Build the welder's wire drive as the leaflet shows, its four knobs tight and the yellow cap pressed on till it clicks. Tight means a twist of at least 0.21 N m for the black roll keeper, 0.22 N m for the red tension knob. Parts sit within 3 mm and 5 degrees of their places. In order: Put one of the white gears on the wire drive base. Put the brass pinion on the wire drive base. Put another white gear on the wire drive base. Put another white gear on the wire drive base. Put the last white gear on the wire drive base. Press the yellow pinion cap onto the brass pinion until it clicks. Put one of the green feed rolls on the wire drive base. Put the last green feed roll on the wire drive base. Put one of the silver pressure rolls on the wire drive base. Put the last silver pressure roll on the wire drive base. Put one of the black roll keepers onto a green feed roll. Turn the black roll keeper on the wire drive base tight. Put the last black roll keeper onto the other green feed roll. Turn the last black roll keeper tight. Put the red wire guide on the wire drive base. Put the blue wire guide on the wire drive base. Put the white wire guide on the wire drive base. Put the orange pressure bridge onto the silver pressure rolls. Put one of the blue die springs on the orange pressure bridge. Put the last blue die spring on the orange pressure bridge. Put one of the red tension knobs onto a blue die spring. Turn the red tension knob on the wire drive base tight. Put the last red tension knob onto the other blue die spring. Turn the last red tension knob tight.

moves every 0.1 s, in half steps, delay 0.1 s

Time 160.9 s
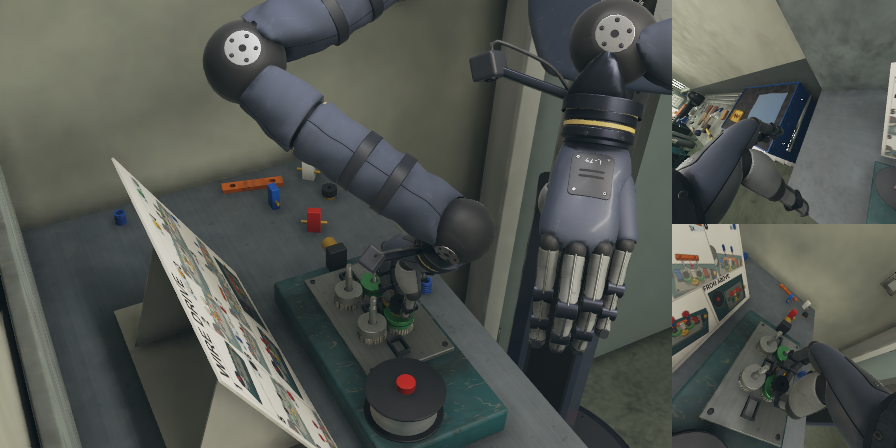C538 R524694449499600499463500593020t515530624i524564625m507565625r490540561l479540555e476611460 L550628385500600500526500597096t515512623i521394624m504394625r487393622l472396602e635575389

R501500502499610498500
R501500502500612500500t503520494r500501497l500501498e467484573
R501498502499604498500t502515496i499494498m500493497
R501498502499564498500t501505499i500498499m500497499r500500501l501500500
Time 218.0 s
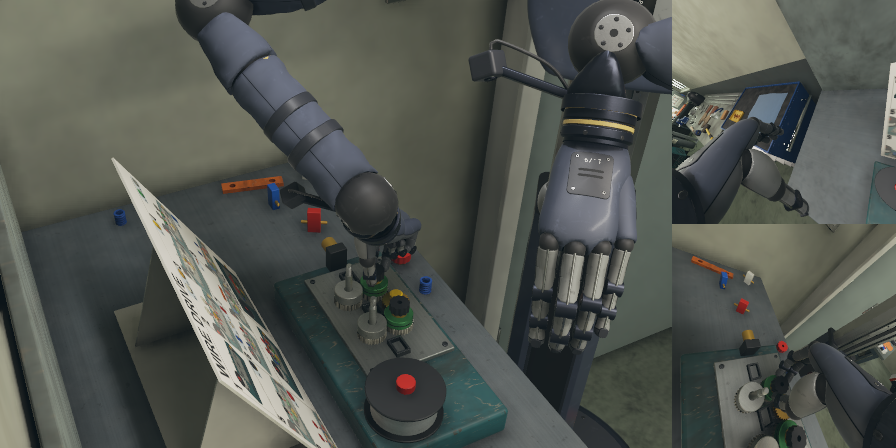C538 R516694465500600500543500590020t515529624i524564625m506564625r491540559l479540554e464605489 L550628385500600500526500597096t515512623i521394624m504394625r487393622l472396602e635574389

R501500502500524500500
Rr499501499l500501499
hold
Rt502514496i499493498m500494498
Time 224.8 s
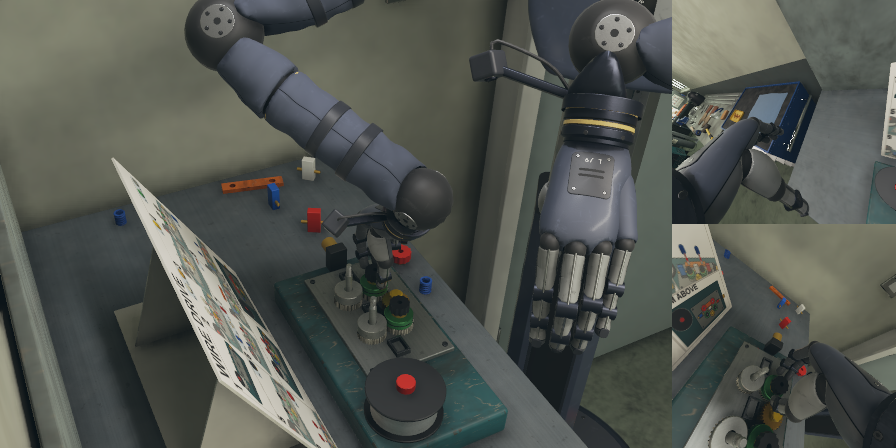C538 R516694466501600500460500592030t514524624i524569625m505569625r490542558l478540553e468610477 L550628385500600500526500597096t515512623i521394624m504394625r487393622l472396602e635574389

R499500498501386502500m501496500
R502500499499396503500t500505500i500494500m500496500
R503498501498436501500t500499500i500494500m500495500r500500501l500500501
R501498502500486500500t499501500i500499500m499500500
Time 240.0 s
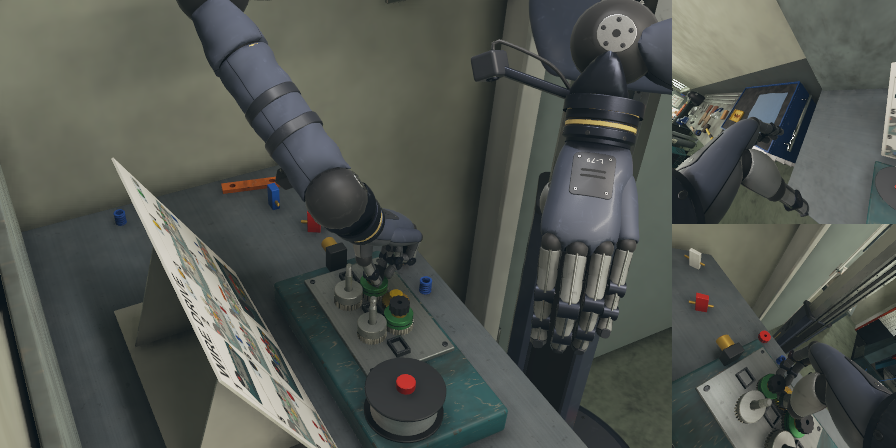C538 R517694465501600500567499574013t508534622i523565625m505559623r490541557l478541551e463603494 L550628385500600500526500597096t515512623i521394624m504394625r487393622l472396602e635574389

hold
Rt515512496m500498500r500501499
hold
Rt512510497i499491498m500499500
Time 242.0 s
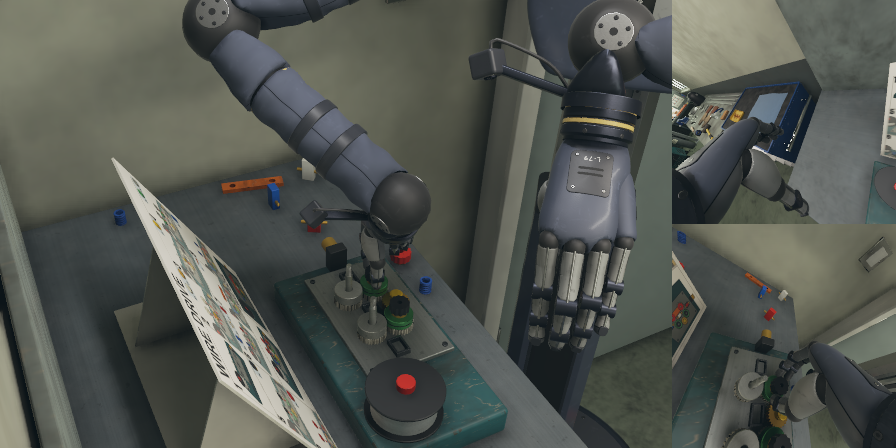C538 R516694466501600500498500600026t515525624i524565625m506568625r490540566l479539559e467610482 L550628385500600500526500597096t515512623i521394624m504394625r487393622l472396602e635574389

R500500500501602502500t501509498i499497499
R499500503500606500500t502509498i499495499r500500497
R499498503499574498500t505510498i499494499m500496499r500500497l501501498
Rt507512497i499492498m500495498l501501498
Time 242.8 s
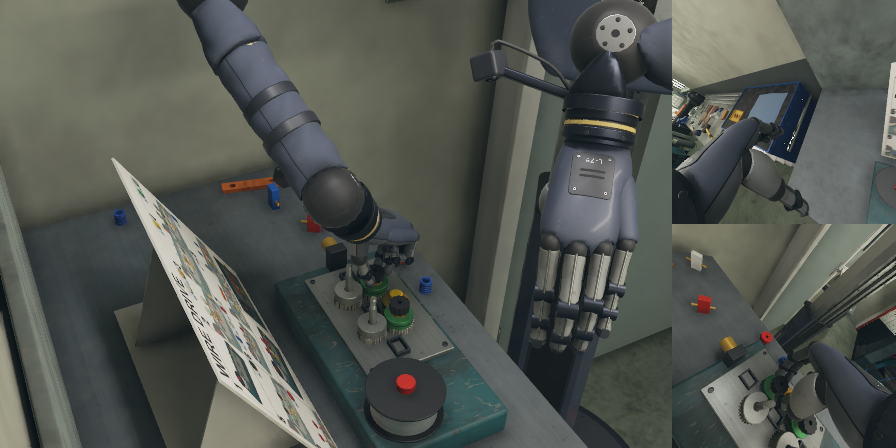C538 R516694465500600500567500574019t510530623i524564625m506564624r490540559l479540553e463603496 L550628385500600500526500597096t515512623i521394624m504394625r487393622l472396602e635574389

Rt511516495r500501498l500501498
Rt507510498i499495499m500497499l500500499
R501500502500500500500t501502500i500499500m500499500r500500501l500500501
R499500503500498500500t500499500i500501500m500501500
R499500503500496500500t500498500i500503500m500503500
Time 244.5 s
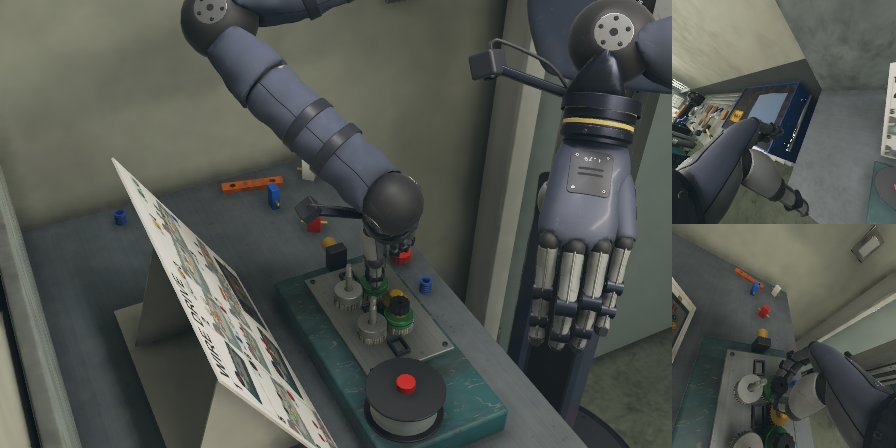C538 R516694466500600500512500599022t513527624i524564625m506564625r490540566l479539559e466608485 L550628385500600500526500597096t515512623i521394624m504394625r487393622l472396602e635574389

R501500502497592499500t506516495i498492497m500492496r500500497l501501498
R501498502497552499500t509517495i498492497m500490496r500500497l500500498
Rt511517495r500500497l500500498
Rt513517495m500492497r500500497l500500498
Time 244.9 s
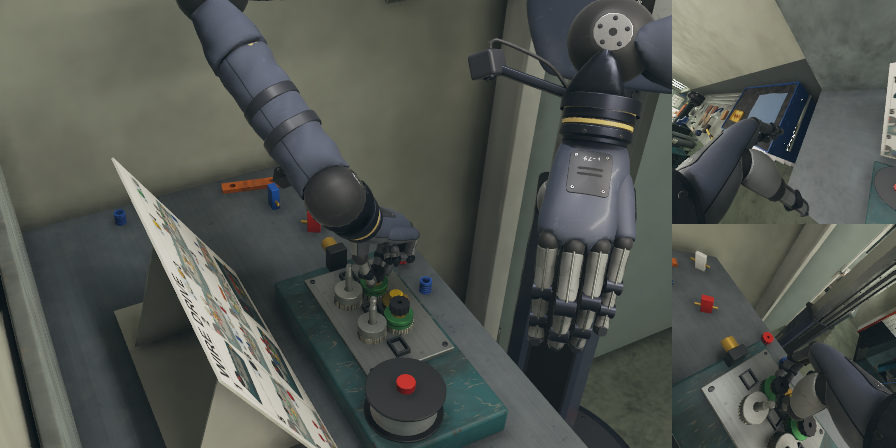C538 R516694466500600500565500576018t508529623i524563625m506563624r490540562l479540556e463603496 L550628385500600500526500597096t515512623i521394624m504394625r487393622l472396602e635574389

Ri498492498l500501498
Rt508510498i499495499m500495499l500500499
R499500503500500500500t501501500i500499500m500499500r500500501l500500501
R499500503500498500500t499498500i500501500m500501500
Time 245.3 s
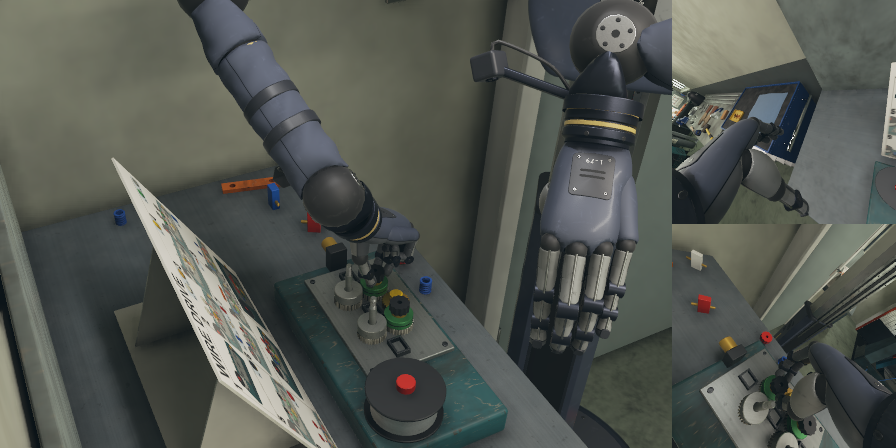C538 R516694466500600500567500574018t509530623i524563625m506563625r491540559l479541553e463603496 L550628385500600500526500597096t515512623i521394624m504394625r487393622l472396602e635574389

R498500501500496500500t500497500i500502500m500502500
R498500501500484500500t501497500i500504500m500504500e500500485
R500500500500458500500
R500500500500434500500
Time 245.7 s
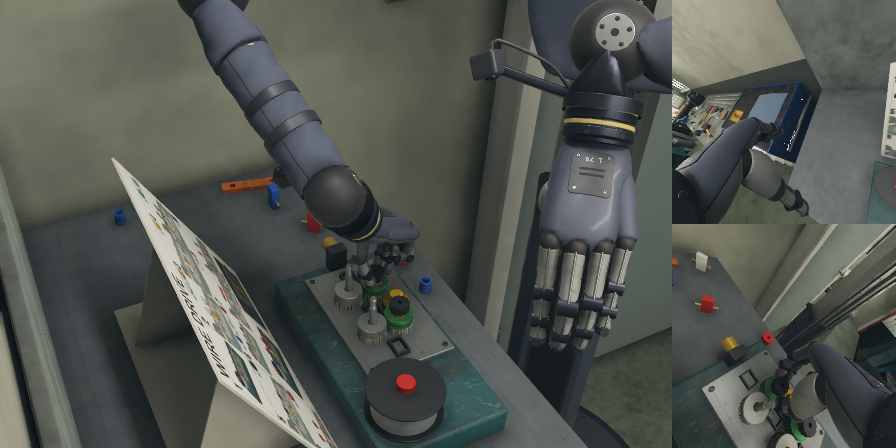C538 R516694466500600500563500578024t508526623i525565625m506566625r491540560l479540554e463603495 L550628385500600500526500597096t515512623i521394624m504394625r487393622l472396602e635574389

R502500499500424500500t503499500m500502500r500500502l500500502
R502498499500434500500t507505501i499496500m500496500r499500506l500499505
R502498499501466502500
Rt504501500i499496500
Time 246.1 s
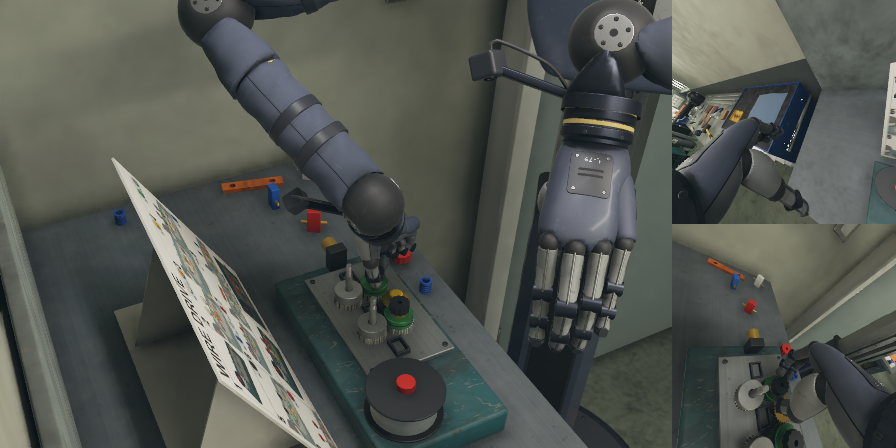C538 R516694466501600500519500598026t511526624i525567625m507567625r490540562l478540557e465608486 L550628385500600500526500597096t515512623i521394624m504394625r487393622l472396602e635574389

R499500503500502500500t502504500i499499500
R498500501500504500500t503521493i498491497m499491496r500501498l501500499
R500500500500506500500t505537485i498483494m499484493r500500497l501500497
R500500500500512500500t507543478i497479491m499481490
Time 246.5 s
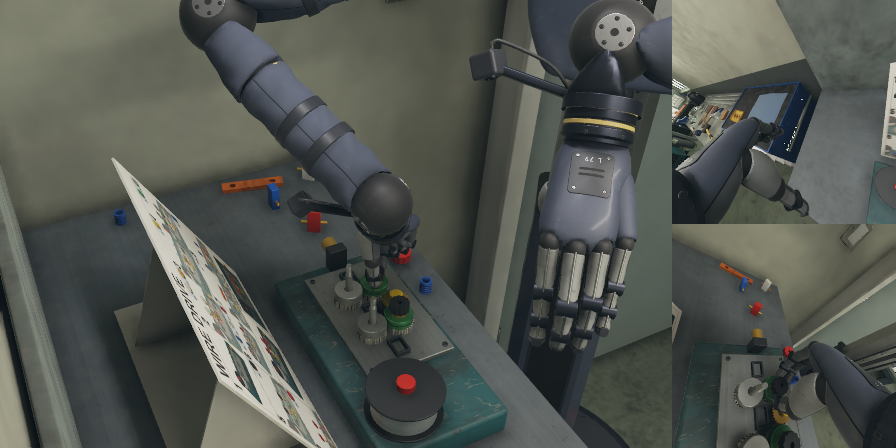C538 R516694466501600500516500599023t513526625i524564625m506564625r490540566l478539559e465608486 L550628385500600500526500597096t515512623i521394624m504394625r487393622l472396602e635574389

R501500502500528500500r500500497l501500497
R501500502500544500500t508542479i496479491m499480490r500500497
R501500502500550500500i497479492l500500498
R503500501500550500500r500501497l500500498
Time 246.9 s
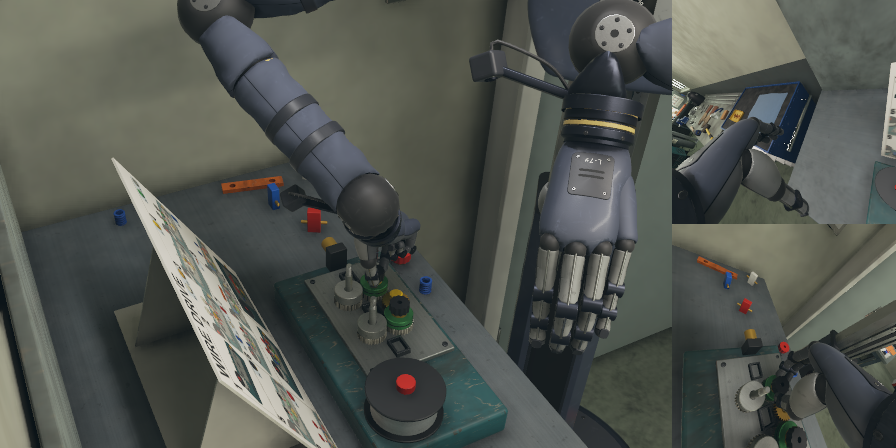C538 R515694466500600500530500595018t511530624i523563625m506564625r490540562l479539556e464607489 L550628385500600500526500597096t515512623i521394624m504394625r487393622l472396602e635574389

R504500500500550500500
R504498499500544500500t516541480i497482493m498479490r500501497l500501498
R506498498497526499500
Rt520541479i497485493m499478489r500501498l500501498
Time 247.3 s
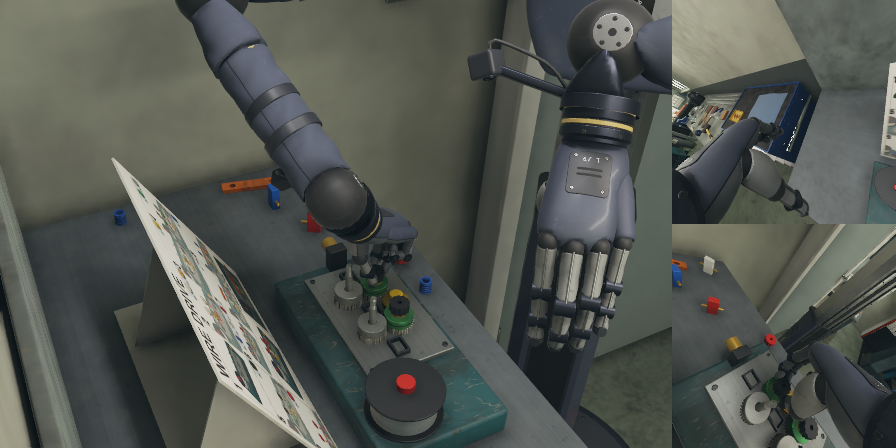C538 R515694466500600501564499577015t503531622i524559624m506564625r490541559l479540553e463603496 L550628385500600500526500597096t515512623i521394624m504394625r487393622l472396602e635575389

Rt520540480i496483493m502480490
R504498499500500500500
Rt520540479i494482492r500501499l500501499
hold
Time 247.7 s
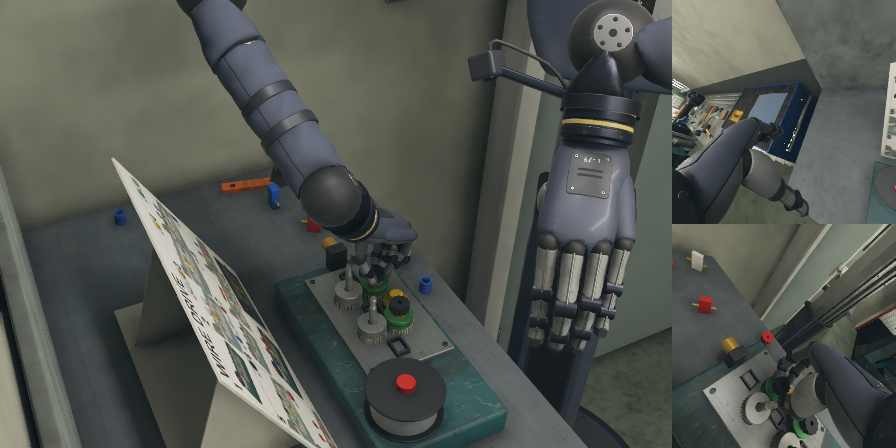C538 R515694466500600500567500574014t505532622i526560625m502562624r490542557l478541552e463603496 L550628385500600500526500597096t515512623i521394624m504394625r487393622l472396602e635575389

Rt513526490i496488495m503487494
R506498500500496500500t502505499i501496499m501498499r500499500l500499501
R506498500500494500500t500499500i502500500m500501500r500499501
R504500500499492498500t500498500i501502500m499502500
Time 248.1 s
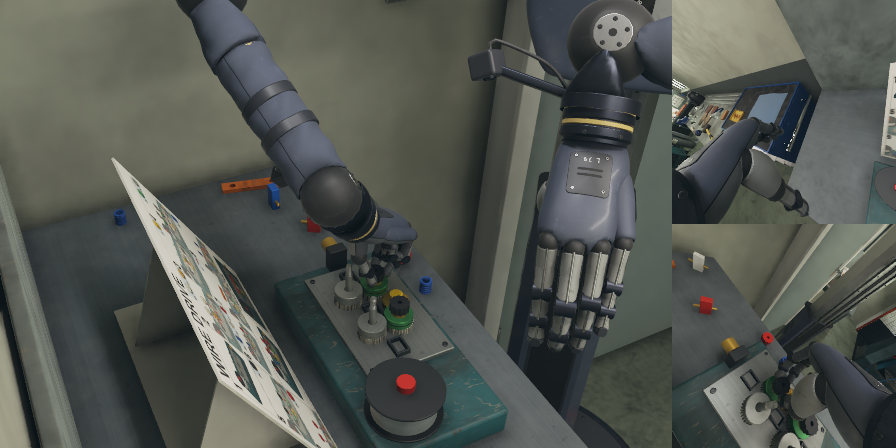C538 R515694466500600501566499575016t505531623i525561625m503563625r490542556l478541551e463603496 L550628385500600500526500597096t515512623i521394624m504394625r487393622l472396602e635574389

R502500499497492499500t500498500i501504500m499504500
R502500499498492501500t502494500i500506500m500506500r500500501l501500501
R502498499500494500500t507492500i500508500m502507500r500499504
R500500500500496500500t508495501i498506500m503504500l501499505
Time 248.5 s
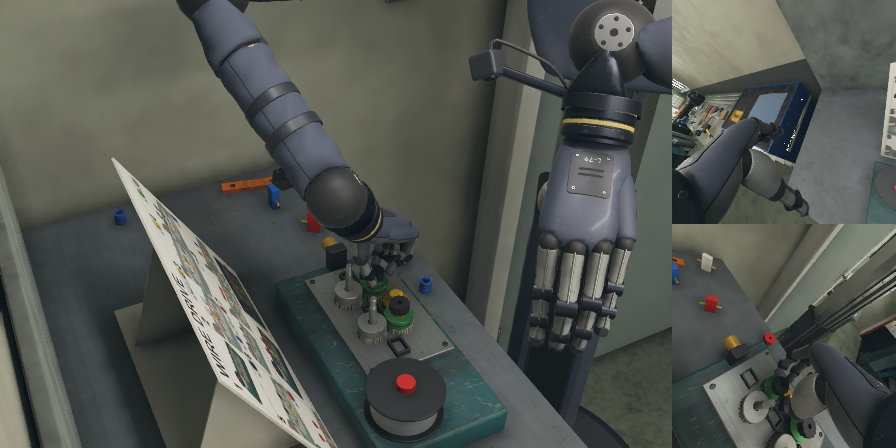C538 R516694466500600500562500579024t505527623i527565625m502567625r490541557l478541552e463604495 L550628385500600500526500597096t515512623i521394624m504394625r487393622l472396602e635574389

Rt507498501i498503500m503502500r500499506
Rm502500501l500499503
Ri499500501m502500501r500501503l500500502
R500492500t502502500m501501500r500500503l500500503
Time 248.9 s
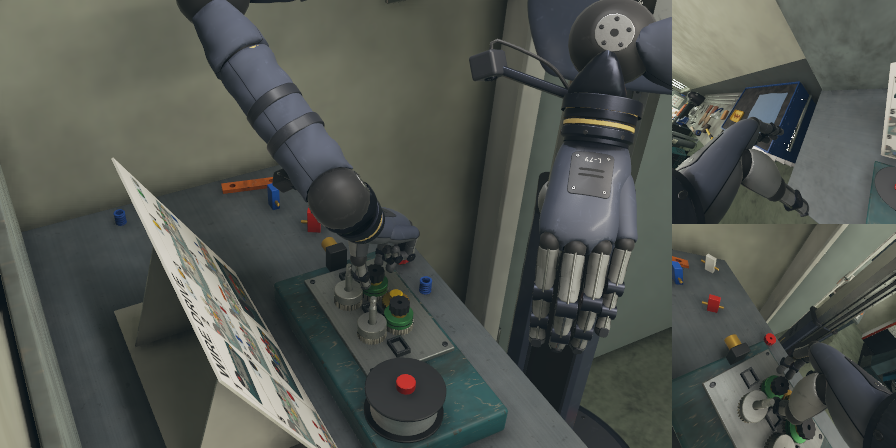C538 R516694466501600500560500580034t514522624i525571625m505571625r490540563l479539557e463604495 L550628385500600500526500597096t515512623i521394624m504394625r487393622l472396602e635575389

R500476500t502512498i499496499m501496498r500500501l501500501
R498460505500498500500t501502500i499498500m500499500r500500501l500500502e493474509
R495452515500496500500t501509498i499493499m500494499r500500499l500500499
R488456530500492500500t500498501i500501500m500501501r500500501l500500501
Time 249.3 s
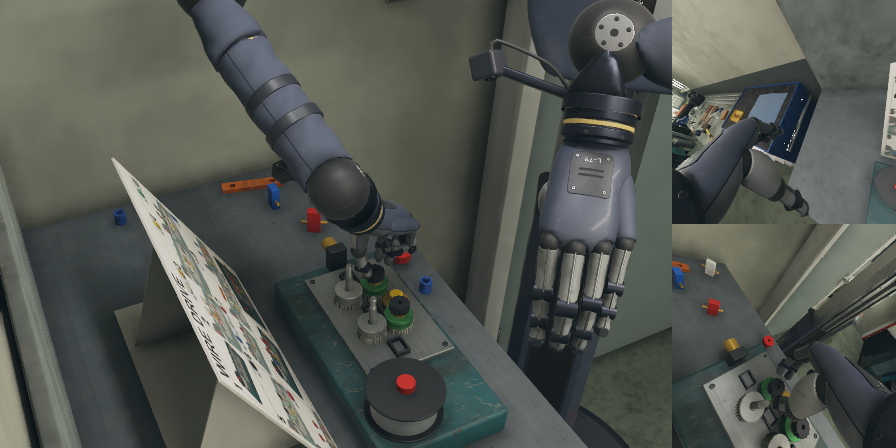C538 R515690466501600500560500580025t516529623i524568625m506569624r490540565l479539559e462601496 L550628385500600500526500597096t515512623i521394624m504394625r487393622l472396602e635574389

R477468552500484500500t500497501i500501500m500500501
R468482573500478500500m500502501
R464496587502472499500
R460506595503470501500
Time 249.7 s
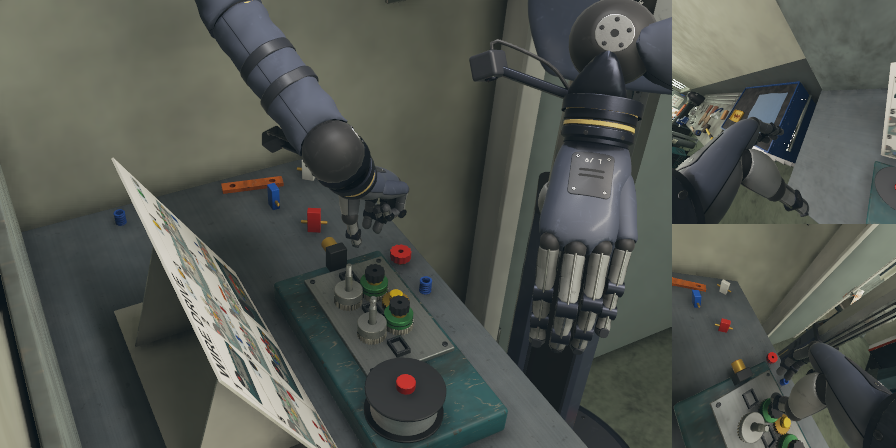C538 R511683476500600499551500586027t515526624i523568625m506569625r490540566l479539560e461593505 L550628385500600500526500597096t515512623i521394624m504394625r487393622l472396602e635574389

R458514596501470502500
R459520593500470500500
R461528593500472500500
R462534590500472500500
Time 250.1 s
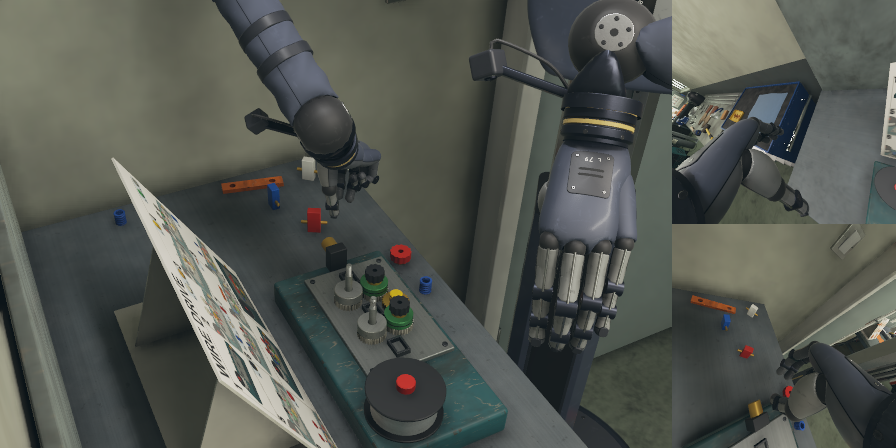C538 R502686496501600500531500595028t515525624i523569625m506569625r490540566l479539560e461585516 L550628385500600500526500597096t515512623i521394624m504394625r487393622l472396602e635574389

R465538580500474500500
R471544567501480502500
R480546547501486502500
R488542529502490499500
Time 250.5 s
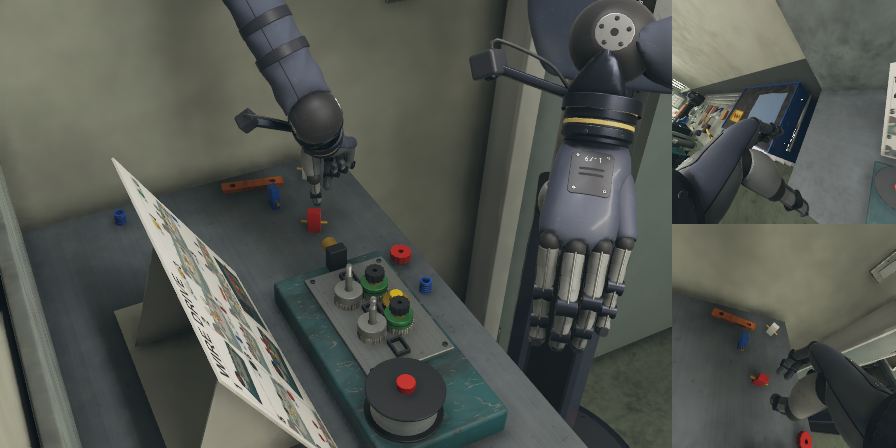C538 R494694513500600500513500599028t515525624i523569625m506569625r490540566l479539560e462583520 L550628385500600500526500597096t515512623i521394624m504394625r487393622l472396602e635574389

R494534513
R500522504
R501510502
hold
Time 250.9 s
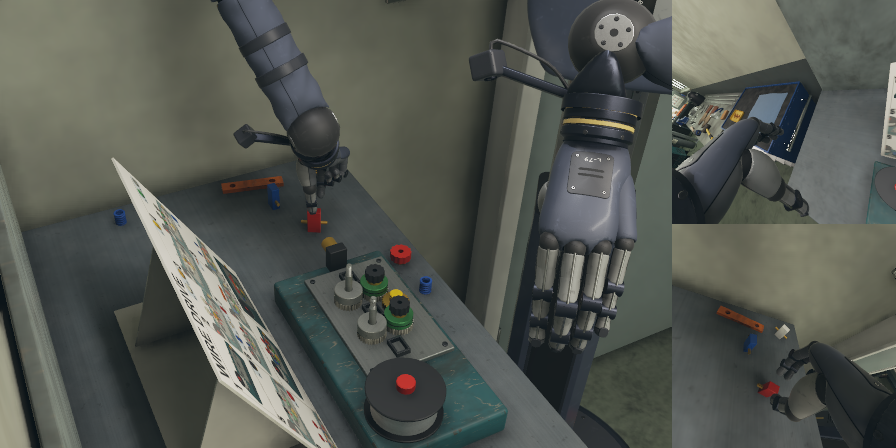C538 R493701517501600500509500600028t515525624i523569625m506569625r490540566l479539560e462587517 L550628385500600500526500597096t515512623i521394624m504394625r487393622l472396602e635574389

hold
R500512500498498501500t500502500i500498500m500497500
R499524498498496501500t500504500i500499500m500498500r500500499
R499530498501496502500t500509498i500497499m500496498r500500498l500500498
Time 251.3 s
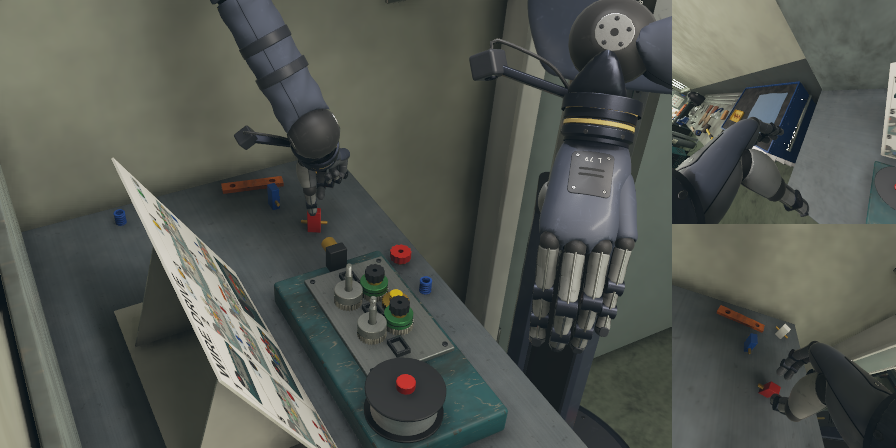C538 R493703518500600500508500600028t515526624i523568625m506568625r490540566l479539560e462588517 L550628385500600500526500597096t515512623i521394624m504394625r487393622l472396602e635574389

R500528500501496502500t500502500i500499500m500499500r499500500l501500500
R500522500t500504499i500497500m500497499r500500499l500500499
R502516499t500499501i500497501m500498501r500500501l500500501
Rt500502500i500499500m500499500
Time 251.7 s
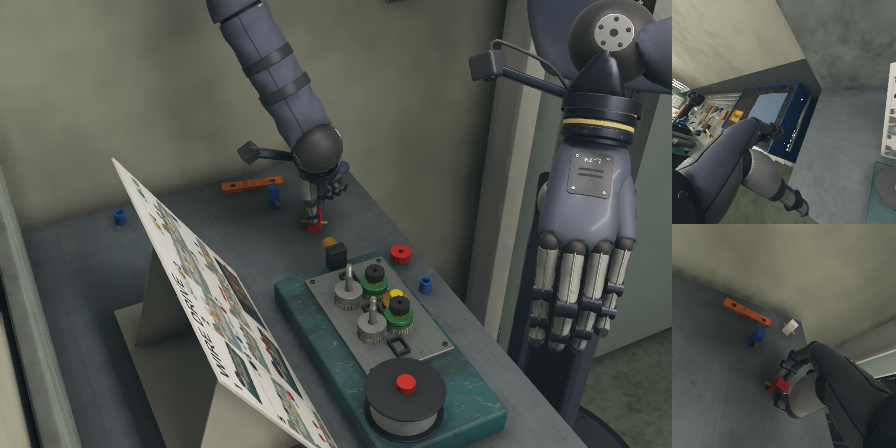C538 R492709517500600500505500600020t515531624i523566625m506565625r490540565l479539559e462593514 L550628385500600500526500597096t515512623i521394624m504394625r487393622l472396602e635574389

Rt500498501i500499500m500499501
R500500500
Rt500503500i500496500m500496500
Ri500496500m500495500
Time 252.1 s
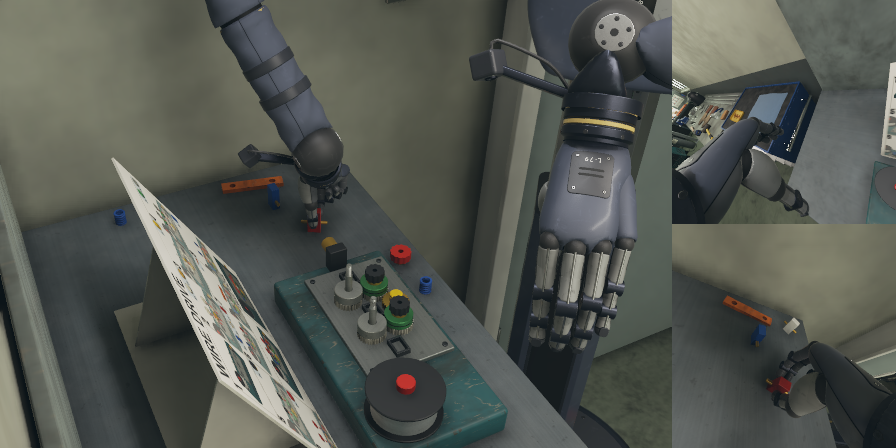C538 R493710517500600500506500600018t515531624i523564625m506563625r490540566l479539559e462594514 L550628385500600500526500597096t515512623i521394624m504394625r487393622l472396602e635574389

Rt500505500i500495500m500495500
Rt499499500i500495500m500495500
Rt500501499i500499499m500499499
Rt500508498i500498499m500497498r500500499l500500499
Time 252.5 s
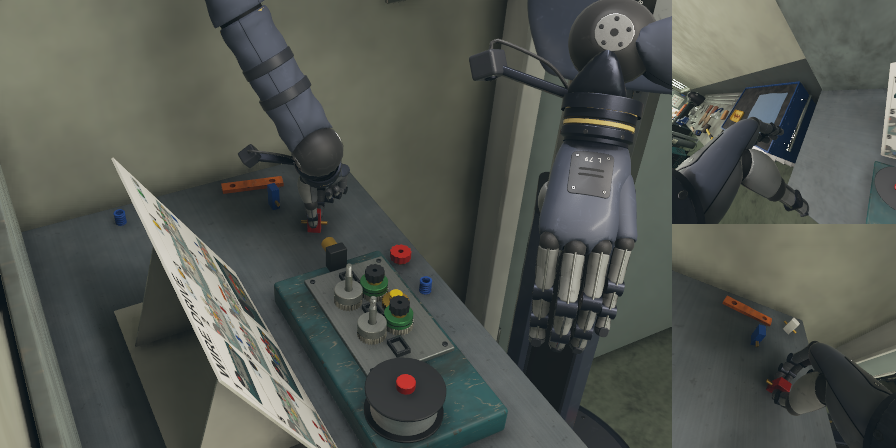C538 R493710517500600500506500600012t515532625i524559626m506558626r490540566l479539559e462594514 L550628385500600500526500597096t515512623i521394624m504394625r487393622l472396602e635574389

Rt501515495i499497498m500496497r500500497l501500497
Rt501515495i499495498m500494497
Ri499494498m499493497r500500497
Rt501512496i499493498r500500497l501500498
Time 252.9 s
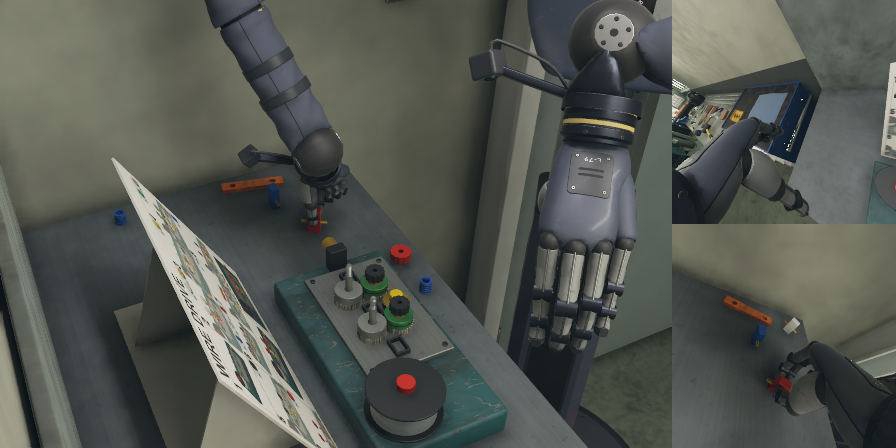C538 R493710517500600500506500600009t516535624i524560625m507559625r490540563l479539557e462594514 L550628385500600500526500597096t515512623i521394624m504394625r487393622l472396602e635574389

Rl500500498
Rr500500497l500500498
Rr500500497l500500498
hold
Rr500501498l500501498
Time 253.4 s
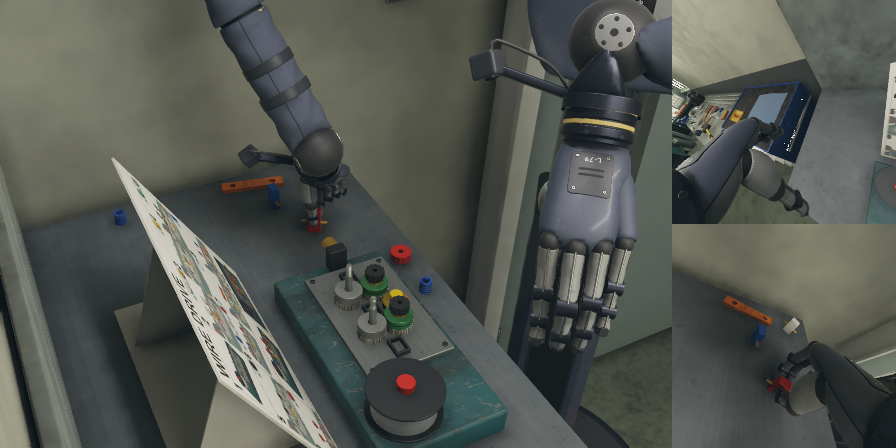C538 R493710517500600500506500600009t516535624i524560625m506559625r491540560l479539554e462594514 L550628385500600500526500597096t515512623i521394624m504394625r487393622l472396602e635574389

hold
hold
R500482500r499501499l500501499
R501460497
R502438493500504500500
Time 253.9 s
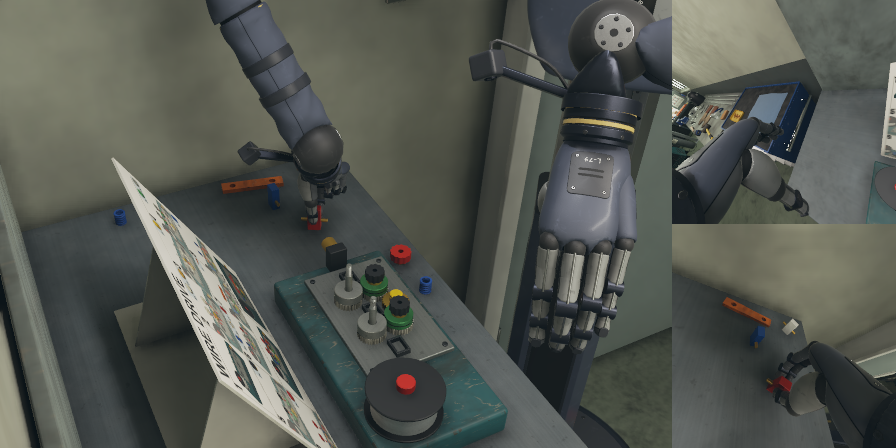C538 R493707517500600500506500600009t516535624i524560625m506559625r490541557l478541552e462593514 L550628385500600500526500597096t515512623i521394624m504394625r487393622l472396602e635574389

R506424487500510500500r500501499l500501499
R511412472500520500500
R514408458500528500500
R516418448500534500500
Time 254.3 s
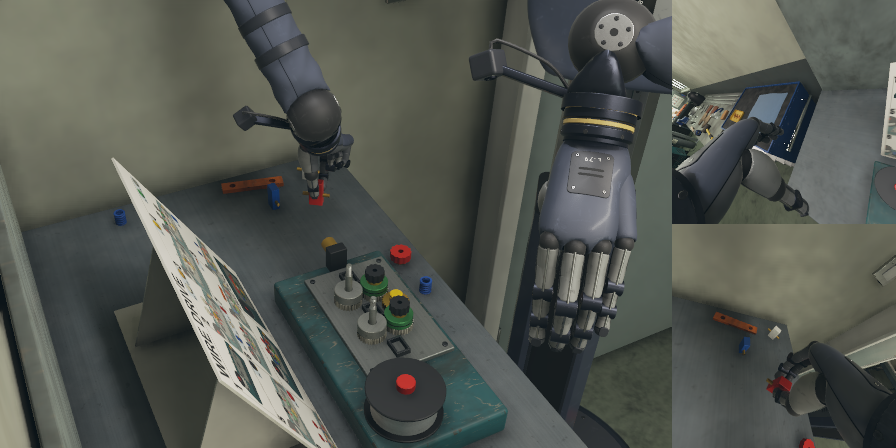C538 R494690513499600500516500599009t516535624i524560625m506559625r490542556l478542551e462581521 L550628385500600500526500597096t515512623i521394624m504394625r487393622l472396602e635574389

R517434444500538500500e510478524
R518450441500540500500
R518462441499540498500
R518472443499538498500
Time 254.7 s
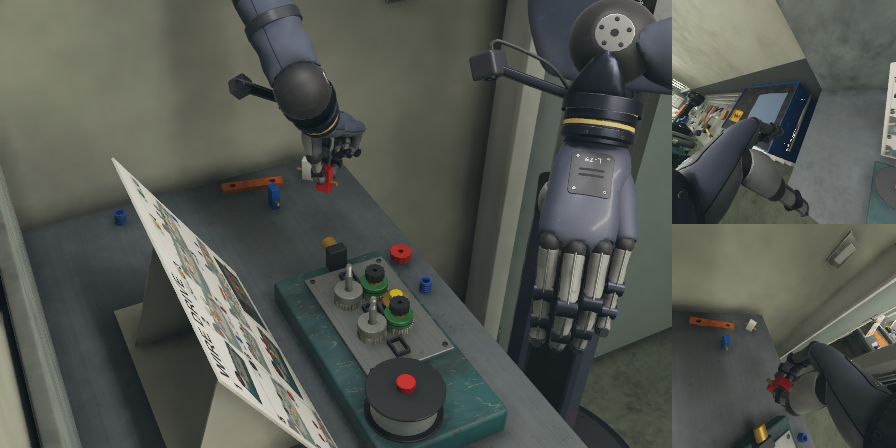C538 R498677501499600500542500591009t516535624i524560625m506559625r490542556l478542551e464575526 L550628385500600500526500597096t515512623i521394624m504394625r487393622l472396602e635575389

R518480441500538500500
R518490441500538500500
R518498441500538500500
R518508441497540499500
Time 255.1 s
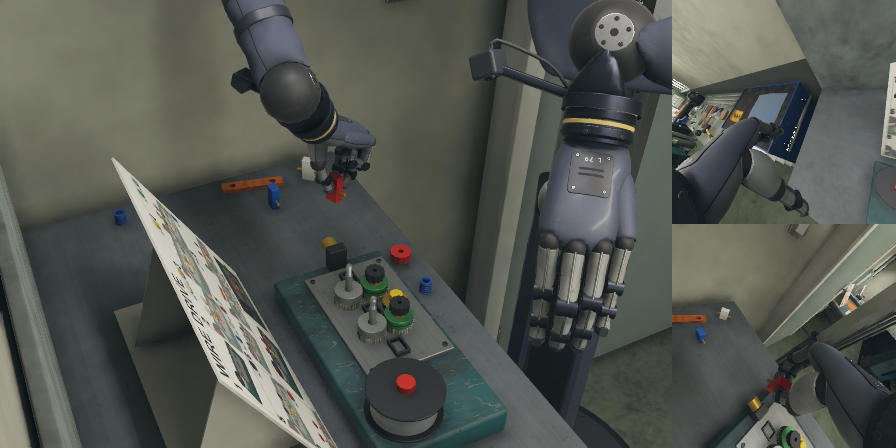C538 R502674489499600500566500575009t516535624i524560625m506559625r490542556l478542551e463577524 L550628385500600500526500597096t515512623i521394624m504394625r487393622l472396602e635575389

R517516444497538499500
R516526448500536500500
R515536451500534500500
R512546461498526501500
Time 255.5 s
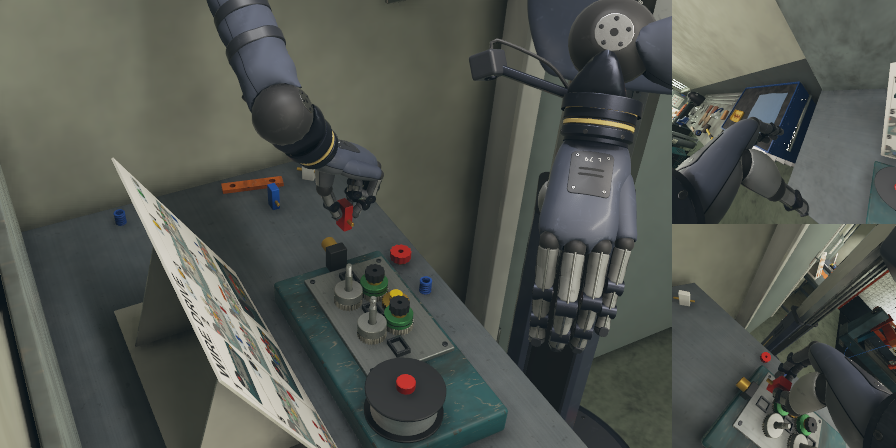C538 R505678477500600500584500554009t516535624i524560625m506559625r490542556l478542551e462582518 L550628385500600500526500597096t515512623i521394624m504394625r487393622l472396602e635575389

R509550473498518501500
R505542485500510500500
R502528495
R502514499497502499500
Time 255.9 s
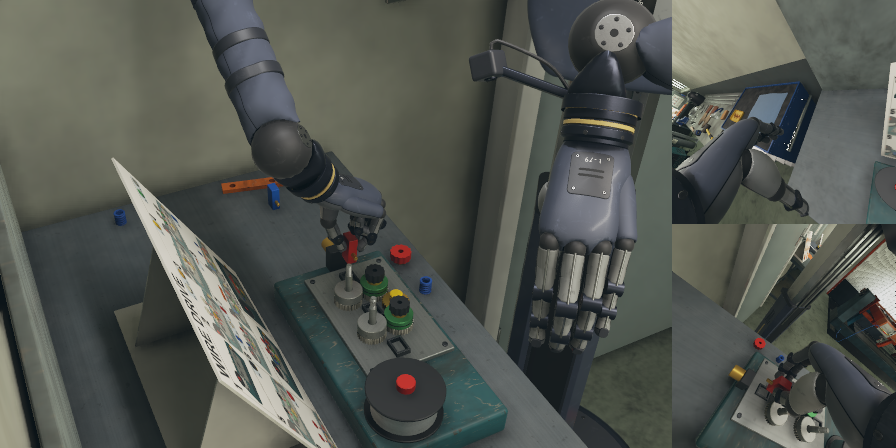C538 R507687472499600500590500544009t516535624i524560625m506559625r490542556l478542551e461589512 L550628385500600500526500597096t515512623i521394624m504394625r487393622l472396602e635575389

hold
hold
hold
R500500500500498500500
R500502500502494499500
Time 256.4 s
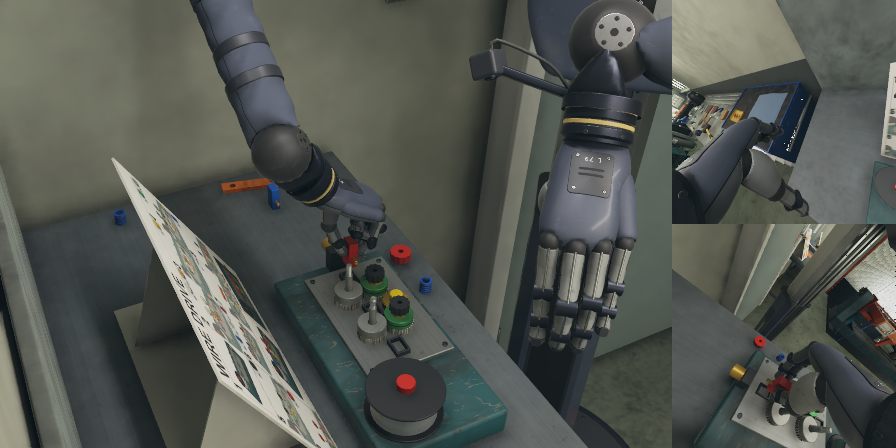C538 R507688472500600499590500544009t516535624i524560625m506559625r490542556l478542551e461589511 L550628385500600500526500597096t515512623i521394624m504394625r487393622l472396602e635575389

R500504500506490498500
R500506500
R498508501
R500510500
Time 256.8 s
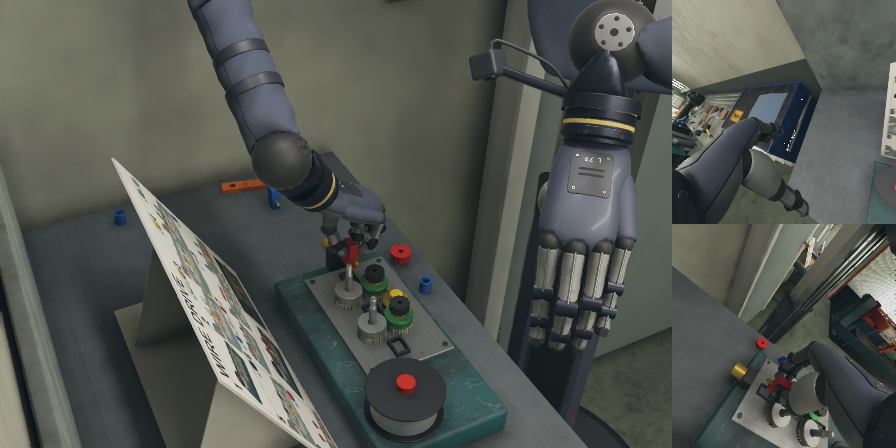C538 R507689472501600502588498548009t516535624i524560625m506559625r490542556l478542551e461591509 L550628385500600500526500597096t515512623i521394624m504394625r487393622l472396602e635575389

R500512500
R501512502
R501510502
R500510500
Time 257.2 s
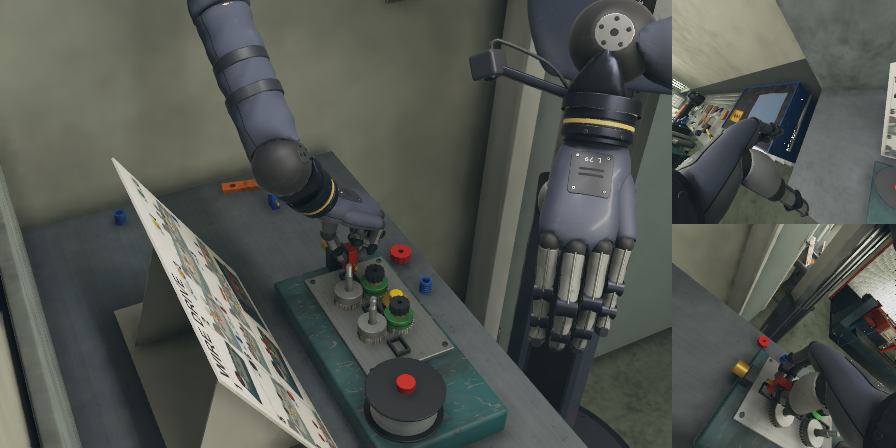C538 R507692472501600502588498548009t516535624i524560625m506559625r490542556l478542551e461592508 L550628385500600500526500597096t515512623i521394624m504394625r487393622l472396602e635575389

R500510500
R500510500
R500510500
R502512499
